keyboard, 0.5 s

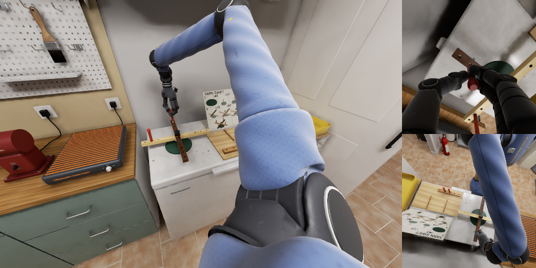R -209 426 853, 2 100 -6, 81 -5 -58, 1, tips 0 -12 176, 15 9 177, -15 13 178. Base. Head -49 35. Camera 589, 0 58 81, 100 0 0

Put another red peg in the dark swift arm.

> d2 f11 k1 x1
